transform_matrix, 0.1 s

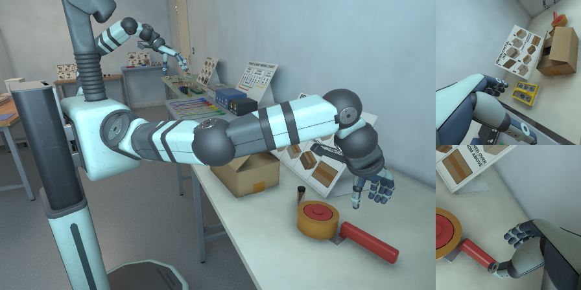R 421 -673 928, 1 2 -100, 98 -18 1, 48, tips 13 9 105, 18 69 106, 3 70 106, -10 70 102. L 443 190 1161, 8 -9 -99, -63 76 -12, 81, tips 13 10 103, 18 -90 104, 3 -90 105, -11 -90 102. Base. Camera -140 -867 1282, 56 74 -38, 78 -62 -5
right matrix: 0.181 0.983 0.011 0.421 0.983 -0.181 0.018 -0.673 0.020 0.008 -1.000 0.928; gripper: 0.048; thumb: 0.013 0.009 0.105; index: 0.018 0.069 0.106; middle: 0.003 0.070 0.106; ring: -0.010 0.070 0.102
left matrix: -0.768 -0.635 0.083 0.443 -0.640 0.763 -0.092 0.190 -0.005 -0.124 -0.992 1.161; gripper: 0.081; thumb: 0.013 0.010 0.103; index: 0.018 -0.090 0.104; middle: 0.003 -0.090 0.105; ring: -0.011 -0.090 0.102
base: 0.000 0.000 0.000

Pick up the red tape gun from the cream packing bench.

right matrix: 0.155 0.988 0.018 0.424 0.988 -0.155 0.020 -0.669 0.023 0.015 -1.000 0.917; gripper: 0.047
left matrix: -0.768 -0.635 0.082 0.443 -0.640 0.763 -0.092 0.190 -0.004 -0.124 -0.992 1.161; index: 0.018 -0.089 0.104; middle: 0.003 -0.089 0.105
